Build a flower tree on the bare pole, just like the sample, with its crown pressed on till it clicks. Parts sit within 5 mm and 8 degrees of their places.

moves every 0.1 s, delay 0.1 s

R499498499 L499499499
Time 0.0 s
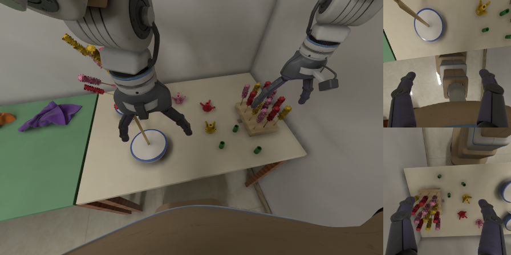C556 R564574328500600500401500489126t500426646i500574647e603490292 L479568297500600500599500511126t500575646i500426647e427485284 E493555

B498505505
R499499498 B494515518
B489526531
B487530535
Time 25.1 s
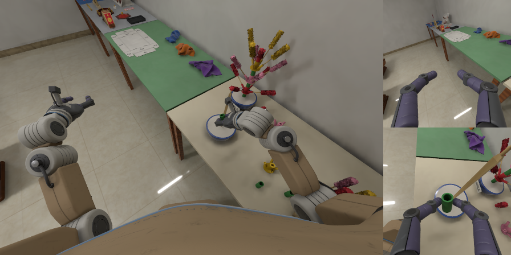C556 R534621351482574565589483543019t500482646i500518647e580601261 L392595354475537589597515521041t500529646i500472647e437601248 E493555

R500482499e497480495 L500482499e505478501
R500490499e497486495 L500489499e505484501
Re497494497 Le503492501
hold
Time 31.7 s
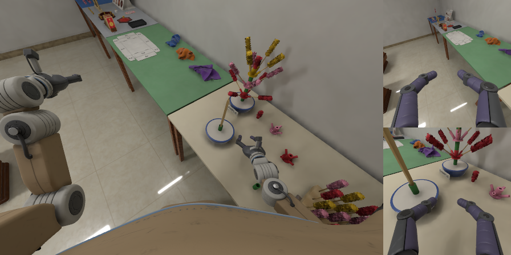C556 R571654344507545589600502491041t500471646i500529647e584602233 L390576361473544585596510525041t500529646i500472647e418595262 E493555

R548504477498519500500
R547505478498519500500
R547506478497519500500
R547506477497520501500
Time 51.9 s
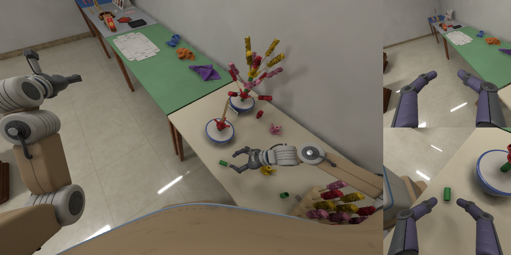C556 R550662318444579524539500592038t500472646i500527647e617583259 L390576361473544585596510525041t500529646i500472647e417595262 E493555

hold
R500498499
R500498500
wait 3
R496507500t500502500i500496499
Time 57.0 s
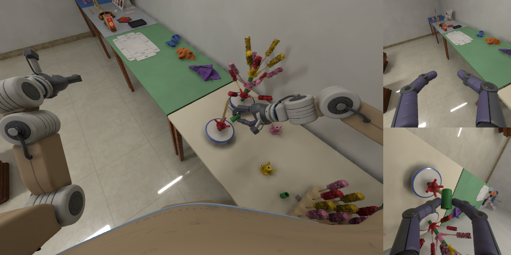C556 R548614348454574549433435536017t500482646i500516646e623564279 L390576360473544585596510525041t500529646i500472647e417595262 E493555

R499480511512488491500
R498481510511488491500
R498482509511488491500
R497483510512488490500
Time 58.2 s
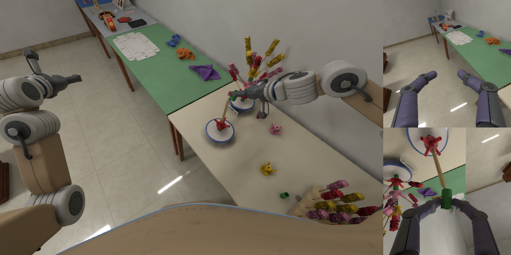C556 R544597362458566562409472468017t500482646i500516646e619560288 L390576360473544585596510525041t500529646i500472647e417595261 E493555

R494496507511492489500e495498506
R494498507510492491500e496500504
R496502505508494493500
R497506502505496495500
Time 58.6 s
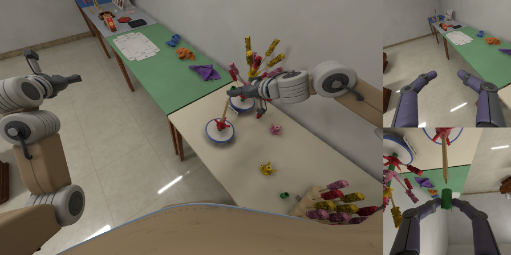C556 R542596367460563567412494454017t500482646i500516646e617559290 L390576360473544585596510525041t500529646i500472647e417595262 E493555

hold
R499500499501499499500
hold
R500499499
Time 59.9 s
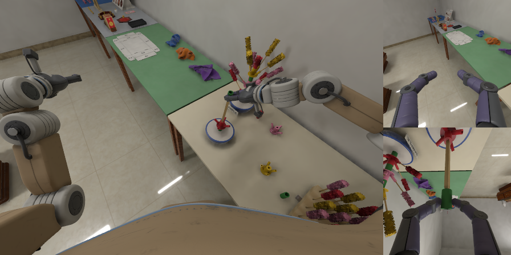C556 R541604367461565566414499450017t500482646i500516646e615563290 L390575360473544585596510525041t500529646i500472647e417595262 E493555

R500524499
R500530499
R500536498
R500540498
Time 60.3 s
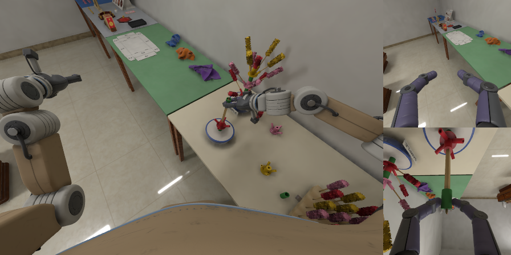C556 R541615367461565566414499450017t500482646i500516646e614568287 L390575360473545585596510525041t500529646i500472647e417595262 E493555

R500542498
R499540499
R499537498
R500530498
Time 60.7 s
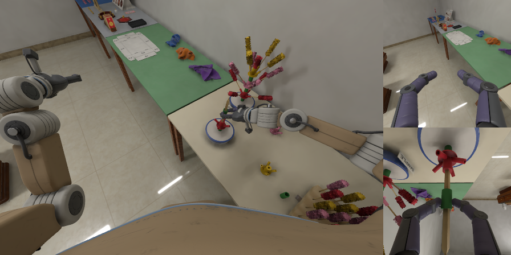C556 R541633367461565566414499450017t500482646i500516646e611575284 L390575360473545585596510525041t500529646i500472647e417595262 E493555

R500523498t500503499i500496499
R500512499t500501500i500499500
R499504499t500499500i500501500
Rt500497500i500503500
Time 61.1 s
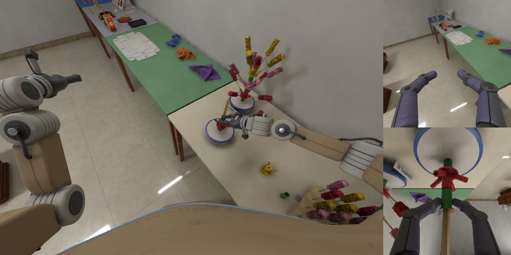C556 R541643367461564566414499450018t500481646i500516646e607579282 L390575360473544585596510525041t500529646i500472647e417595262 E493555

Rt500495500i500505500
Rt500491500i500510500
Rt500494500
Rt500496500
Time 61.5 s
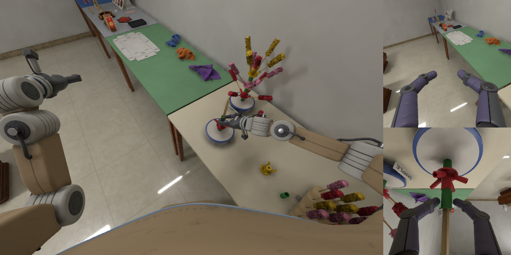C556 R541643367461564566413499450029t500476646i500521646e607580282 L390575360473544585596510525041t500529646i500472647e417595262 E493555

R501496497
R505487492
R508477485
R512469481499501502500
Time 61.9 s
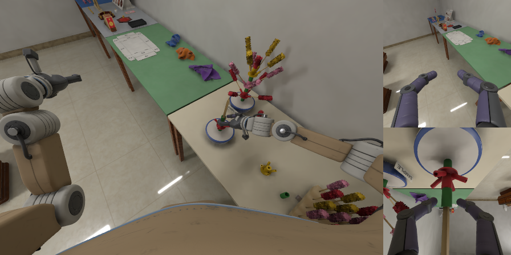C556 R542641366461564566413499450038t500472646i500527646e609579281 L390575360473545585596510525041t500529646i500472647e418595262 E493555

R516467482499502506500
R517474488498502512500
R517482494497503517500
R517488498497504519500
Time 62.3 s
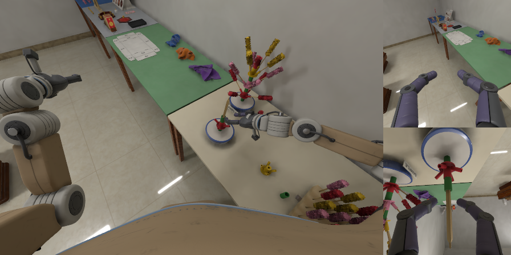C556 R548630359458562566413491452038t500472646i500527646e619572276 L390575360473544585596510525041t500529646i500472647e418595262 E493555

R516490500498505518500
R516489500498505519500
R516489500497505519500e508493491
R516490499497504518500
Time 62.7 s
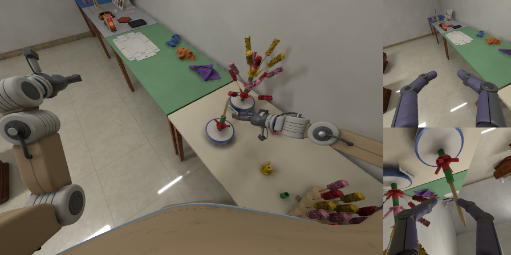C556 R555625359446551567416465459039t500472646i500527646e625569270 L390575360473544585596510525041t500529646i500472647e417595262 E493555

R516490499497504519500
R516490500498505519500
R514490500498505518500
R515490499497505519500
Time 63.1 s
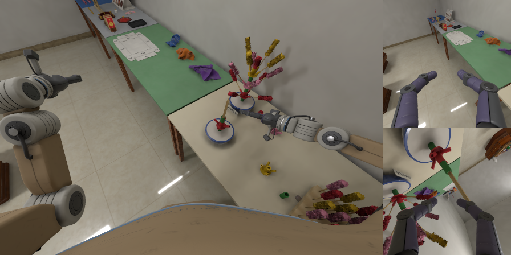C556 R562621360438539569426442466039t500472646i500527646e627567266 L390576360473544585596510525041t500529646i500472647e417595262 E493555

R515490499497505519500
R515490499497505518500
R514490499498504518500
R514490499498504519500
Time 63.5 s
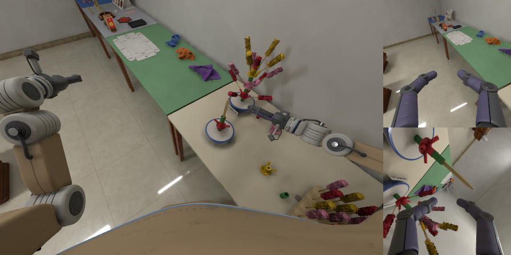C556 R568617360435524572443422475039t500472646i500527646e628569262 L390576360473544585596510525041t500529646i500472647e417595262 E493555

R514490499497505519500
R515490499497505519500
R514490499498505519500
R514490500498505518500
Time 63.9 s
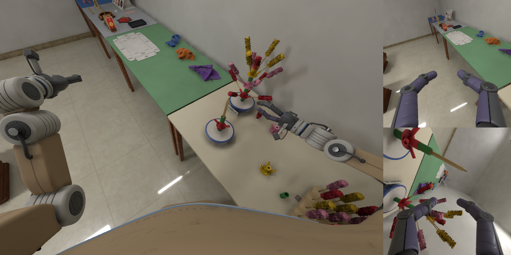C556 R575613360435509575465408481039t500472646i500527646e626573259 L390576360473544585596510525041t500529646i500472647e417595262 E493555

R514490500497505518500
R514489499497505518500
R514489499497505518500
R514490499497505519500
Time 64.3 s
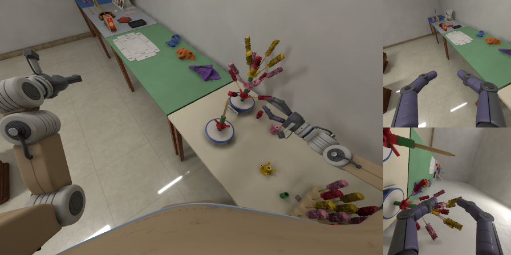C556 R582609360440496580490401487039t500472646i500527646e624577255 L390576361473544585596510525041t500529646i500472647e417595262 E493555

R514490499498505519500
R514489500498505518500
R514489499497505519500
R513490499497505519500
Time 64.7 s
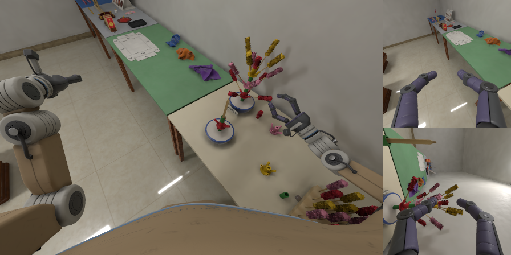C556 R588605361448483584517402491039t500472646i500527646e620582252 L390576361473544585596510525041t500529646i500472647e417595262 E493555

R513490499497505518500
R513489499498505518500
R513489499498505519500
R513489500497505518500e493507495
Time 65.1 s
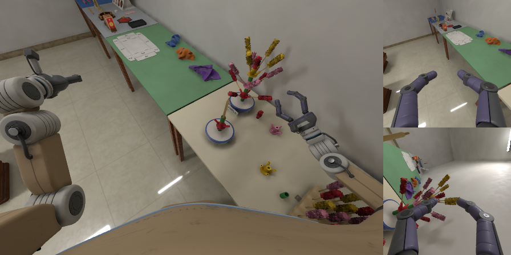C556 R595601361460475588542410493039t500472646i500527646e616586248 L390576361473544585596510525041t500529646i500472647e417595262 E493555

R514489500497505518500e494506494
R514488499497505519500e492507493
R513489499498505519500e491507493
R513489499498505519500e491507494
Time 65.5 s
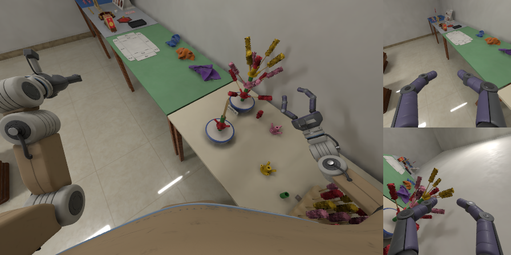C556 R601597361474470592565424493039t500472646i500527646e613589245 L390576361473544585596510525041t500529646i500472647e417595262 E493555

R513489499497505518500e492506493
R513489499497505517500
R512490499497504516500
R510491499498504514500
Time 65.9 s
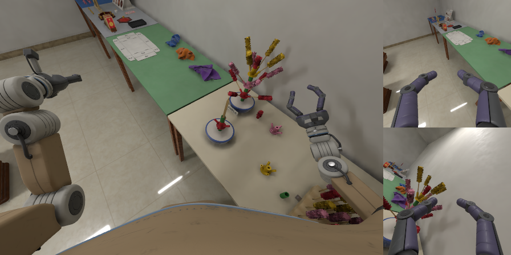C556 R608593361489469594582444491039t500472646i500527646e610591241 L390575361473544585596510525041t500529646i500472647e417595262 E493555

R507492499499503511500
R504494499500502506500
hold
R500498499500500500500
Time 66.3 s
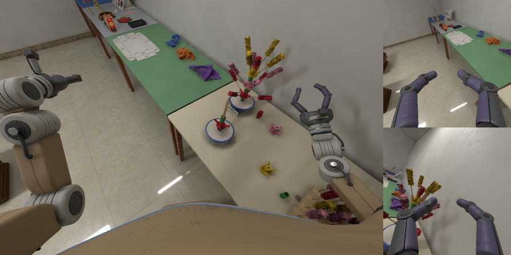C556 R612590361498470595590458488039t500472646i500527646e608592240 L390576361473544585596510525041t500529646i500472647e417595262 E493555

hold
B501500502
B504502512
R499499499 B511504529
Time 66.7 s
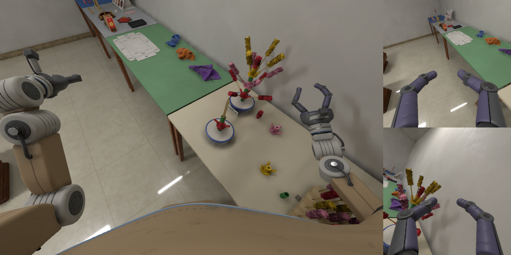C556 R612590362498470595590458488039t500472646i500527646e608592240 L390575361473544585596510525041t500529646i500472647e417595262 E493555

B517507546
L497501501500500500500 B521509557
B522509559
B520508555
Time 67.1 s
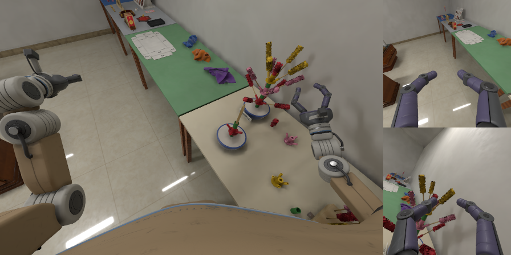C556 R611591362498470595590458489039t500472646i500527646e608592240 L389576361473544585596510525041t500529646i500472647e417595262 E493555

B515506543
B509503524
hold
hold
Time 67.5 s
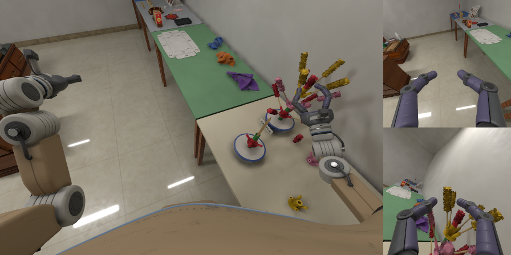C556 R612590361498470595590457488039t500472646i500527646e609592239 L390576360473544585596510525041t500529646i500472647e418595261 E493555

hold
L499499500
hold
hold
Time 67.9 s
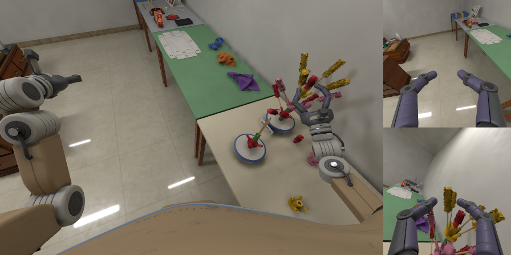C556 R612590361498470595590458488039t500472646i500527646e608592240 L390575361473544585596510525041t500529646i500472647e417595262 E493555

hold
hold
R503506492498502503500t500499500i500501500
R508516484495504506500
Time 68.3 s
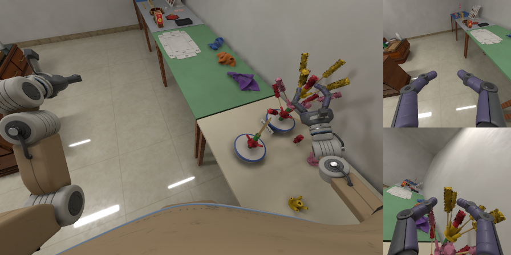C556 R612591361498470595590458488039t500472646i500527646e608592240 L390576361473544585596510525041t500529646i500472647e417595262 E493555

R511524477492506508500
R513528474491507509500
R516531471490508511500
R517533470490509511500
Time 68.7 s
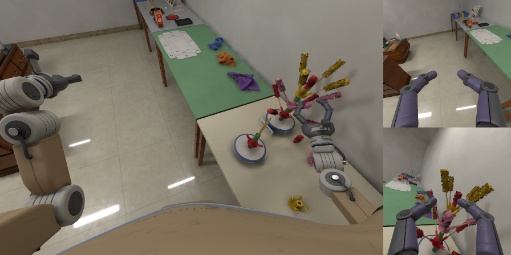C556 R618602352510482598593468484040t500471646i500528646e605593231 L390576361473544585596510525041t500529646i500472647e417595262 E493555

R519534471489509511500
R519534472489509511500
R521535473489509511500
R522535473489509511500
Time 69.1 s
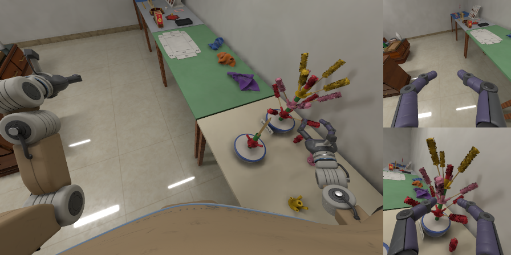C556 R626618340524501597595481476040t500471646i500528646e602593222 L390576361473544585596510525041t500529646i500472647e417595262 E493555

R523535474489510511500e499497491
R523534475489510510500
R524535476488510510500
R525535477488509510500
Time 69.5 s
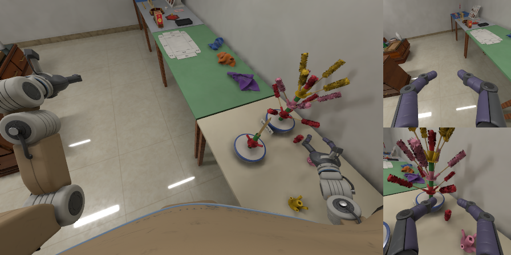C556 R637634329536521591593491466040t500471646i500528646e601592218 L390576361473544585596510525041t500529646i500472647e417595262 E493555

R526535478489509510500
R527535479489510510500
R525533481489509509500
R523530483490508508500
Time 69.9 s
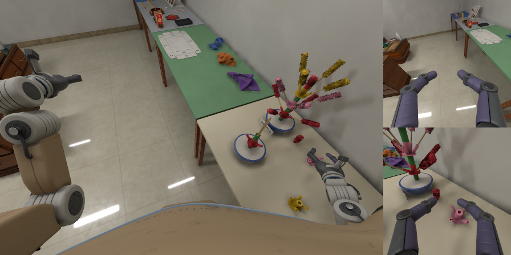C556 R648650320543540581589498454040t500471646i500528646e601591218 L390576361473544585596510525041t500529646i500472647e417595262 E493555

R518523487492507506500
R514517490493505505500
R508508494496503503500
hold
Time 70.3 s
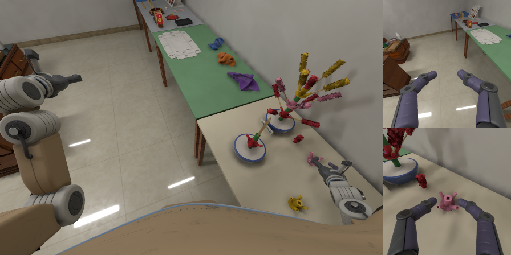C556 R656660315545552572585500447040t500471646i500528646e603592222 L390576361473544585596510525041t500529646i500472647e417595262 E493555

R499499498
hold
R500500500
R503507506t500503499i500495499
R506516511t500502500i500498500
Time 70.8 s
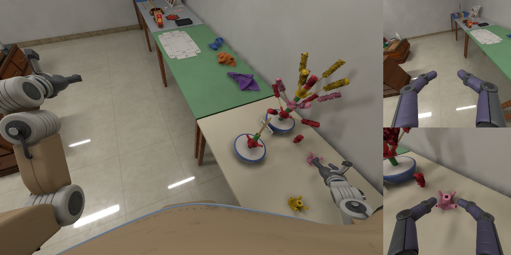C556 R656661315546553571584500446040t500471646i500528646e603592222 L390576361473544585596510525041t500529646i500472647e417595262 E493555

R508521514t500503499i500496499
R510523515t500503501i500497501
R509520513t500504501i500496501
R507516510
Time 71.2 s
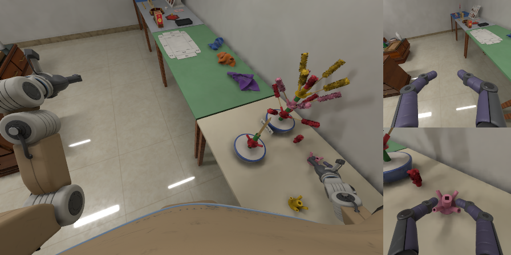C556 R659670320545553572584500446033t500474645i500524646e603595235 L390576361473544585596510525041t500529646i500472647e417595262 E493555

R503509505t500505500i500495500
R500502501t500506500i500494500
Rt500506500i500494500
Rt500501500i500499500
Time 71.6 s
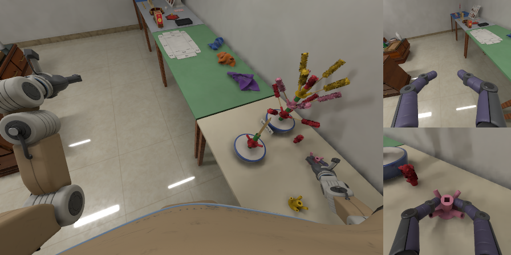C556 R661675323545553572584500446023t500480646i500520647e603596245 L390576361473544585596510525041t500529646i500472647e417595262 E493555

Rt500503498i500494497
R500497499t500506497i500489495
R500489499t500509496i500486494
R499479499500499500500t500509497i500488496
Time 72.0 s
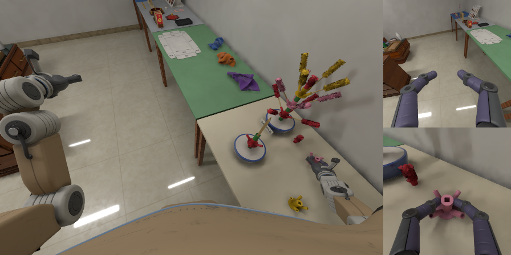C556 R661675323546553572584500446021t500481646i500518646e603596245 L390576361473544585596510525041t500529646i500472647e417595262 E493555

R493468498500496499500e511491467
R487461497500493499500i500488496e515486462
R479457496500488499500e517481460
R473455496501484499500e518477462
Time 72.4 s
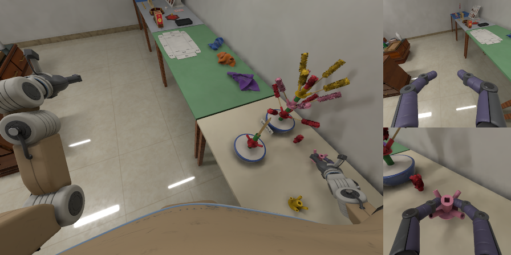C556 R659664323542553573587499450020t500481646i500518646e607592232 L390576361473544585596510525041t500529646i500472647e417595262 E493555

R470455496501483499500e520473468
R469455496501482499500
R468456496501481499500
R468456495501480499500
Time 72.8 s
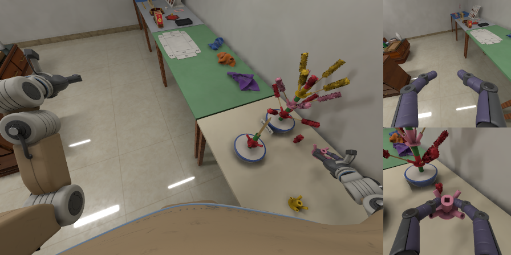C556 R647645322525553581596498472020t500481646i500518646e615581217 L390575361473544585596510525041t500529646i500472647e417595262 E493555

R468456496501480499500
R468457497501481500500e511475488
R467457499501481500500e503487490
R467458499501481499500e499495493
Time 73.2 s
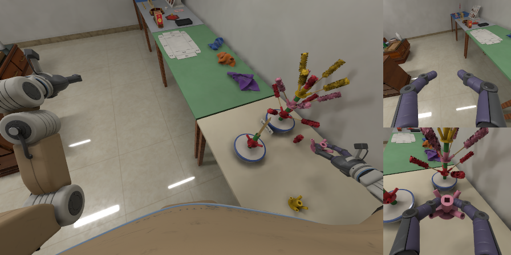C556 R633628320503553585600496499020t500481646i500518646e621568210 L389575361473544585596510525041t500529646i500472647e417595262 E493555

R466460501501481500500e500500500
R464460504500481500500e502504507
R462463508500482500500e505507516
R460466511500482501500e513501523
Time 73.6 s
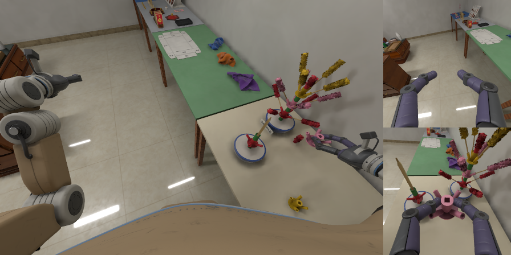C556 R618611321481553583597495526020t500481646i500518646e621567209 L390575361473544585596510525041t500529646i500472647e417595262 E493555

R459471516500482501500
R458476519500483501500
R458480523499485502500
R457483525499486502500
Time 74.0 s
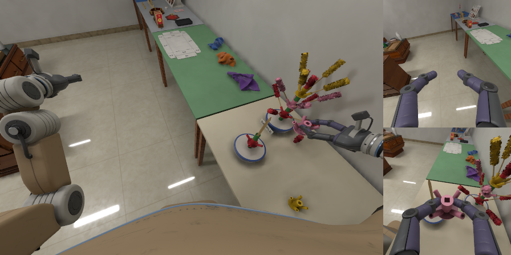C556 R600600327460553575587496549020t500481646i500518646e628566220 L390575361473544585596510525041t500529646i500472647e417595262 E493555

R459486524499487502500
R465490521500488501500
R475497515500491501500
R483503509500495501500
